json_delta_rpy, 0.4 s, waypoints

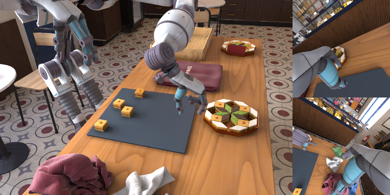R 573 -391 406, 0 0 -100, 100 0 0, 119, tips 21 -14 152, 30 130 154, 6 130 155. L 773 -62 88, 1 0 -100, -83 -56 -1, 30, tips 21 -23 154, 22 -93 154, 9 -54 92. Base. Camera 1122 -764 652, -53 65 -54, 79 61 -5

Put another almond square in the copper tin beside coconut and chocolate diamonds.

{"right": {"position": {"x": 0.3, "y": 0.0, "z": -0.1}, "rotation": {"roll": -0.1, "pitch": 0.0, "yaw": 0.0}}, "left": {"position": {"x": -72.5, "y": -51.8, "z": 0.4}, "rotation": {"roll": 0.1, "pitch": -0.2, "yaw": -26.0}, "thumb": {"thumb_x": -0.2, "thumb_y": 0.2, "thumb_z": -0.3}, "index": {"index_x": -0.1, "index_y": -0.1, "index_z": 0.0}, "middle": {"middle_x": 0.0, "middle_y": 0.0, "middle_z": -0.5}}, "base": {"forward": 0.0, "left": -0.1, "turn_left": 0.0}}
